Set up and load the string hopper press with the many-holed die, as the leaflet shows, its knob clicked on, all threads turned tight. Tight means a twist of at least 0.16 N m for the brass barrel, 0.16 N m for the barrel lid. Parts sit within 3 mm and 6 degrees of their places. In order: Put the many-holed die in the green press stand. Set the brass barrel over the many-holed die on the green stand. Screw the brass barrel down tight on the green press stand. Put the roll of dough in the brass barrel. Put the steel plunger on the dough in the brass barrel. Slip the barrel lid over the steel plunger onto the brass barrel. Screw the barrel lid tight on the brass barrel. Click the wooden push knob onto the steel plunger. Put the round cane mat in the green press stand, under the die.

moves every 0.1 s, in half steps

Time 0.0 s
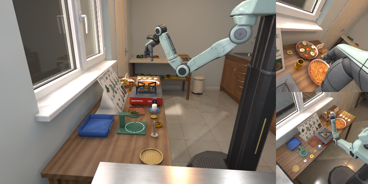C521 R521554604491600504464493593115t519487648i527625649m505626650r484626645e584570553

hold
R500494500
R500482500e500482500
R500466500e501466498
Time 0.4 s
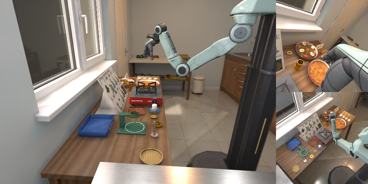C521 R521551604491600504464493593115t519487648i527625649m505626650r484626645e584568554

R500454500e500456500
R501446498e496452502
R500450500e496454502
R500460500e500460500
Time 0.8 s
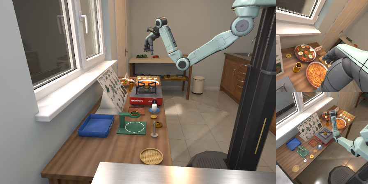C521 R521540604491600504464493593115t519487648i527625649m505626650r484626645e583558554

R500464500e501462498
R500462500e501462498
R500472500e505468497
R500488500e507484498
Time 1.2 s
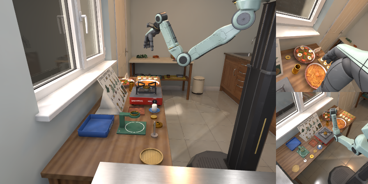C521 R521533604491600504464493593115t519487648i527625649m505626650r484626645e584550554

hold
hold
hold
hold
hold
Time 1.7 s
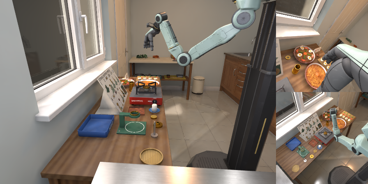C521 R521533604491600504464493593115t519487648i527625649m505626650r484626645e584549553

Rr500498500
Ri502500500m501500500r500477500
Ri503500500m502500500r501439484
Rm503500500r502427449
Rr502451438
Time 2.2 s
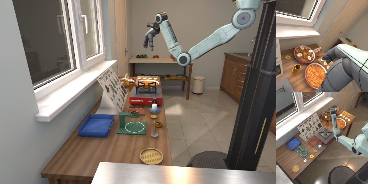C521 R521533604491600504464493593115t519487648i530625649m507626650r485564627e584549553

Rr502484453
Rr501498485
Rr501500495
R501500496t500502501i500496501m500498500
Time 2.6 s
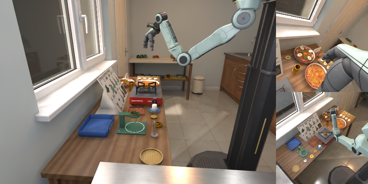C521 R521533604491600504464493593115t519487647i530625649m508626650r487547583e584549553

R503496480502494504500t500505501i500492501m500495500r500501497
R505498458505488509500t500508501i500490500m500492500
R506516434509482512500t500510501i501490500m500490500
R507536417510478513500t500510501i501490500m500489500
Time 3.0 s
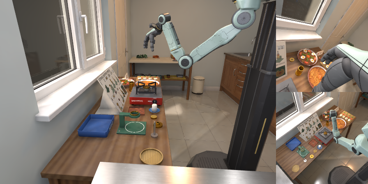C521 R521534595485599507457487589103t519494648i530614650m508618650r487548580e588555548

R508550409510476516500i500490500m500489500
R509556411509474517500t500505499i500489500m500489500
R509558413508474516500t500503498i500489500m500489500
R509560413507474513500t500506499i500495500m500489500
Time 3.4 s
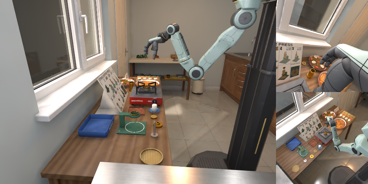C521 R522546576471595511443474578080t520503649i531600650m508603650r487548580e604572534

R508560412507474511500t500508500i500495500m500495500
R507560414507476511500t500510500i500496500m500495500
R507560414505476509500t500511500m500497500
R507560414504474508500i500495499m500494499r500500499
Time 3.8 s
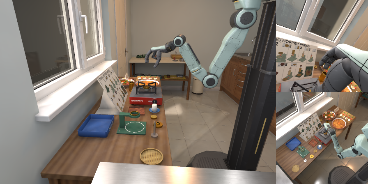C521 R523559556462592510432464564062t520514649i531594650m508596650r487548580e625582524

R505560415503474505500t500499500i500499500m500499500r500501500
R505560415502474501500t500499500i500501500r500500501
R505558415501474498500t500501500r500500501
R504558414501476496500
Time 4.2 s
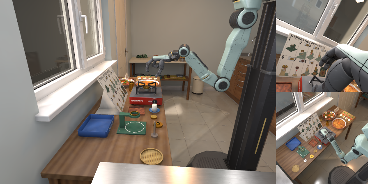C521 R524572536459591505421462548059t520516649i531594650m508594650r487548580e641586519

R503560416501476493500
R503560418502474491500
R502564420503474487500
R501570424502474484500
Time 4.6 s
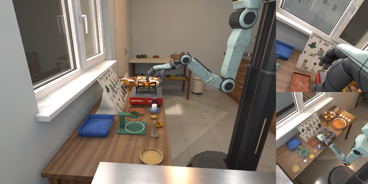C521 R525586517465594500411467532058t520518649i531594650m508595650r487548580e647587517

R499578433504474482500
R500584442504474478500
R498588450504474475500
R497592462506474477500
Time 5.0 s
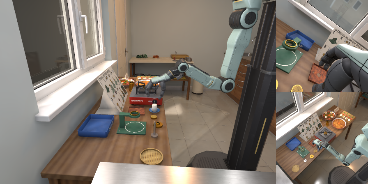C521 R525605504481598498402482512058t520518649i531594650m508595650r487548580e645587517

R497590475506476477500
R497582485504480478500
R498568493502486484500
R498550499502492491500
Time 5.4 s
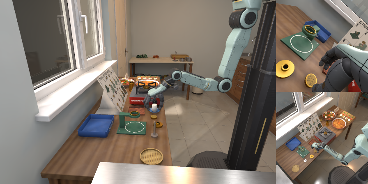C521 R525624500497600500400497496058t520518649i531594650m508595650r487548580e640586516

R500526500500496497500
hold
hold
hold
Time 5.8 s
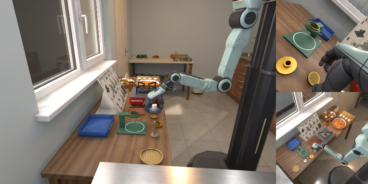C521 R525627500499600500400499494058t520518649i531594650m508595650r487548580e640586516

R498512499
R500526497t500502500i500498500m500498500
R500534497t500505500i500495500m500495500
R501536498t500509500i500492500m500491500
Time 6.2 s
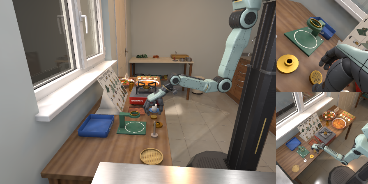C521 R525632499499600500400499494054t520520649i531592650m508593650r487548580e640586516

R500532500t500511500i500490500m500490500
R500524500t500501500i500499500m500499500
R500512500t500504499i500498500m500498499r500500498
Rt500508498i499497499m500497499r500500496
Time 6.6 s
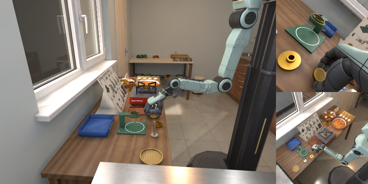C521 R525637499499600500400499494041t520526649i531587650m508587650r487548580e641586516

hold
Rt500508498i500496499m500496499r500500496
Rt501508499r500500497
Rr500500497
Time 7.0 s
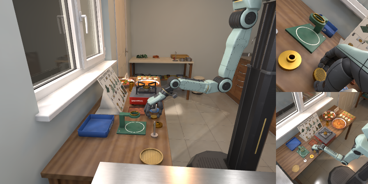C521 R525637499499600500400499494039t520527648i531585649m508585649r487548575e641586516

Rr500500497
Rr500501497
R500500500
R500480500i499496500r500501497
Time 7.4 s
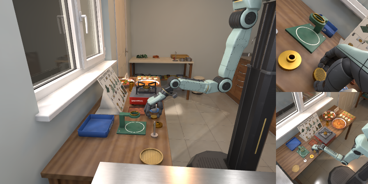C521 R525637499499600500400499494039t520527648i531585649m508585649r487549571e641586516

R498452499
R497426498
R495410496r500501498
R490402490
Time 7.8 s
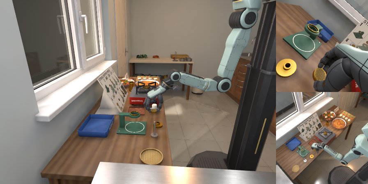C521 R525622499498600500400498494038t520527648i531585650m508585649r487550569e639586516

R482404481
R468416467
R451432452
R440456437
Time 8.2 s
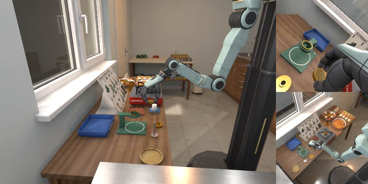C521 R518603492498600500400498494038t520527648i531585650m508585649r487551567e625583512

R430476430
R428484426
R430488427498500499500
R436498432
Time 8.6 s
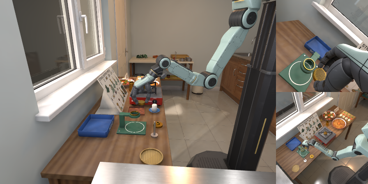C521 R502599476500600500400500494038t520527648i531585650m508585649r487551567e608575504

R443512443
R464528464
R485536486
R498526496
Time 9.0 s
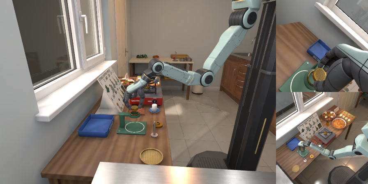C521 R493605467500600500400500494038t520527648i531585650m508585649r487551567e602570500

hold
hold
hold
R499512502496500502500
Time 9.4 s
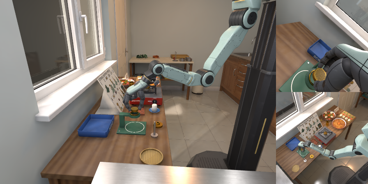C521 R494606467500600499400500494038t520527648i531585650m508585649r487551567e603571500

R500522503493500502500
R500520503
R500512503
R500508500
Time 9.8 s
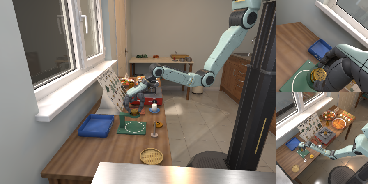C521 R493610467499600496400498494038t520527648i531585650m508585649r487551567e604572502

R501508498
R500504500
hold
hold
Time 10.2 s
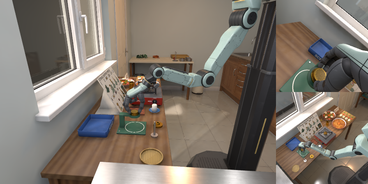C521 R493610467498600496400498494039t520527649i531585650m508585649r487551567e604572502

R500504500t500504499i500498499m500498500
Rt500501500i500499500m500500501
Rt500499500i500501500m500501500
R502502501
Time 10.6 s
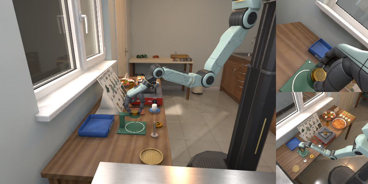C521 R493610467498600496400498494040t520526649i531585650m508585649r487551567e604572502

R500494500500500497500t500499500i500502500m500502500
R500484500i500502500m500502500
R500476500t500495500i500506500m500506500r500499502
R500474500t500494500i500506500m500506501r500499506
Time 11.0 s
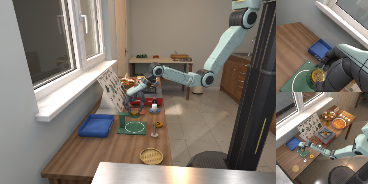C521 R494608467499600496400499494045t520524649i531588650m508588649r487550568e604571501

R500482500r500498509
hold
Rr500499506
hold
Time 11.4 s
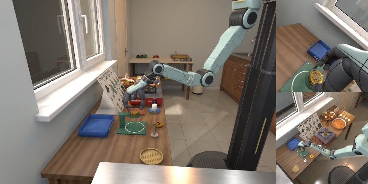C521 R494605467499600496400499494054t520520649i531593650m508592650r487548577e603571501

R500496500
R500478500r500500501
R500458500
R500444500
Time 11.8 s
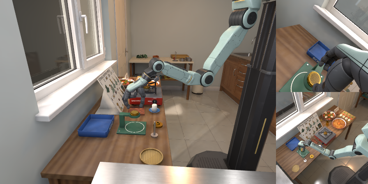C521 R494601467499600496400499494054t520519649i531593650m508592650r487548579e602570501

R500444500
R500464500
hold
hold
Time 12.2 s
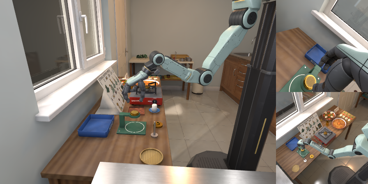C521 R494593467499600496400499494054t520519649i531593650m508592650r487548579e600569500

hold
hold
B500500495
B500500487
B500500477
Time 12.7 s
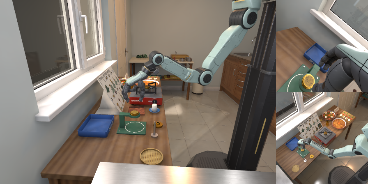C521 R493593470499600496400499496054t520519649i531593650m508592650r487548579e599569501

R498500503 B500500468
R499500504 B500500460
B500500454
B500500448
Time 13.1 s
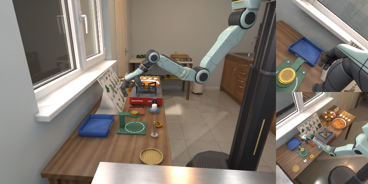C521 R489593493499600496400499508054t520519649i531593650m508592650r487548579e598569511

B500500442
B500500439
R500500503 B500500437
B500500437
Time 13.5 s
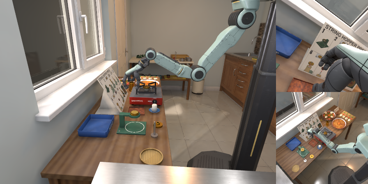C521 R488593528498600497404499526054t520519649i531593650m508592650r487548579e599569525

B500500437
B500500439
B500500443
B500500448
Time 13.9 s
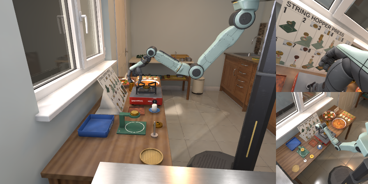C521 R493593563498600497410499544054t520519649i531593650m508592650r487548579e602569540

B500500454
B500500461
R500498497 B500500468
B500500477
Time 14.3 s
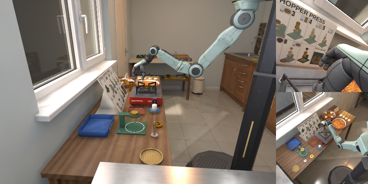C521 R501593586497600497416499555054t520519649i531593650m508592650r487548579e605569549

R498500499 B500500486
R498500496
B506500500
B515500501
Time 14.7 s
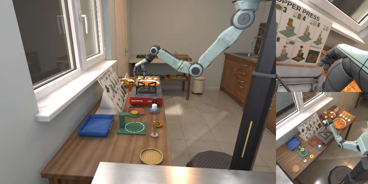C521 R502592590497600497418499557054t520519649i531593650m508592650r487548579e605569551

B525500501
R495506506 B534500500
B542500500
B548500500
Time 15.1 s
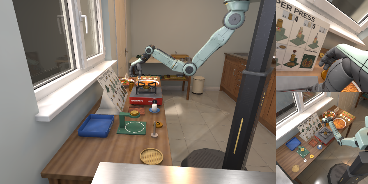C521 R491593600497600498418499557054t520519649i531593650m508592650r487548579e595569561

B553500501
B556500501
B558500500
B558500500
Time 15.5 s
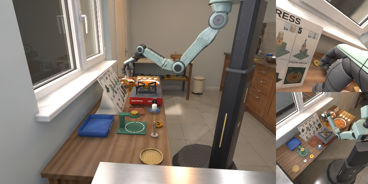C521 R474593617497600497418499557054t520519649i531593650m508592650r487548579e578569578

B556500500
B552500500
B547500500
B540500500
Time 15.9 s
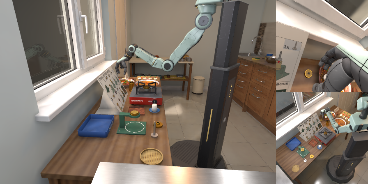C521 R457593634497600497418499557054t520519649i531593650m508592650r487548579e561569595

B532500500
B523500500
B514500500
hold
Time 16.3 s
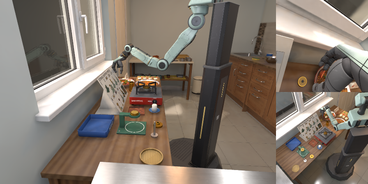C521 R449593642497600497418499557054t520519649i531593650m508592650r487548579e553569602

hold
R505488497502496507500m500501500 B500500500
R508482499506492515500t500496500i500504500m500504500
R516484502510490520500t500494500i500506500m500506500
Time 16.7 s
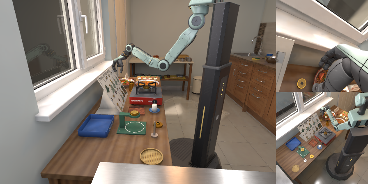C521 R449591641492600499416493554056t520519649i531594650m508594650r487548579e556571602

R526488500510488523500m500505500
R537494496511486524500
R545504495516484525500
R548514497517482524500
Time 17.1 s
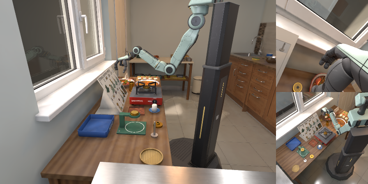C521 R456589641474596508414473543066t519514649i531599650m508598650r487548579e571579598

R550520498517480521500
R558524497517478514500
R565526498516474505500
R562524498511474493500
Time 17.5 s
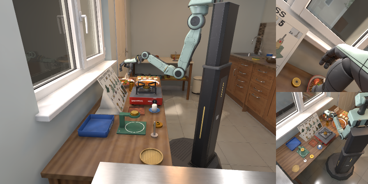C521 R468594641462591514412459523066t519514649i531599650m508598650r487548579e589585592

R554524499505476481500
R540526501500478474500
R530528501495482471500
R522528502493484469500
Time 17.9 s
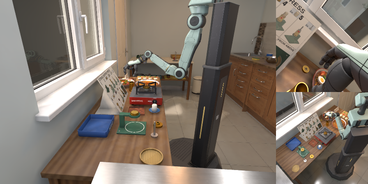C521 R479600640475596510404475507066t520514649i531599650m508598650r487548579e589585594

R514528501492484468500
R508528503491486470500
R503528502491488475500
R500528500492492484500
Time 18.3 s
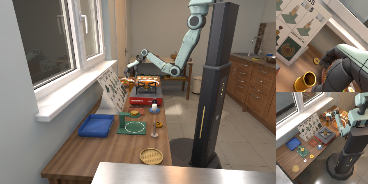C521 R482606640496600502400496497066t519514649i531599650m508598650r487548579e581582600

R500526500496496492500
R500516500498498496500
hold
hold
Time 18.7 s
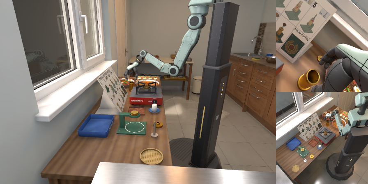C521 R482610640500600499400500495066t520514649i531599650m508598650r487548579e579581602

R500512490
R502528481t500503500i500498500m500498500
R503542487t500507500i500495500m500495500
R502546497t500510500i500492500m500491500
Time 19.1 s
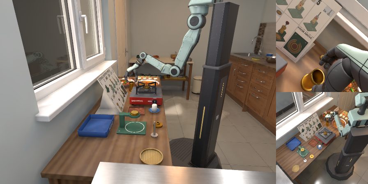C521 R482616638500600500400500495061t520516649i531597650m508596650r487548579e581582600

R500544500t500511500i500490500m500490500
R499534502t500510500i500489500m500489500
R500518500502500501500t500502500i500498500m500499500
Rt500509498i499498499m500497498r500501498
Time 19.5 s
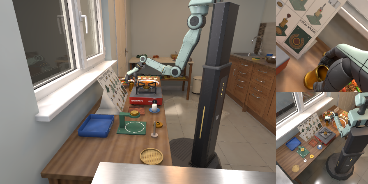C521 R482623638500600500400500495044t520524649i531587650m508587650r487548579e583583599

Rt501519496i499494498m500494497r500500496
Rt502523494i499490497m500490496
Ri499490498r500500497
Rt502524494i499487498m499487497r500500497
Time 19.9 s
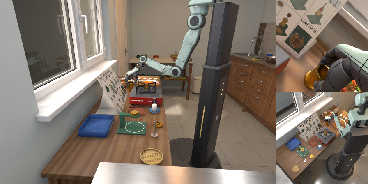C521 R482623638500600500400500495042t520527648i531587649m508587649r487548575e583583598

Rr500500497
Rr500500497
R500496500r500501497
R500476500500496500500
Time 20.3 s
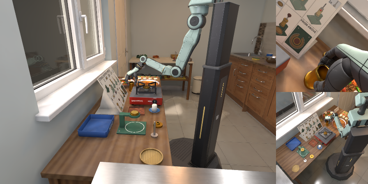C521 R482623638500600500400500495041t520526648i531587650m508587650r487549571e583583598

R498450499500492500500i498488497r500501497
R497424490500484500500
R499408476500476500500
R495410458500472500500r500502499
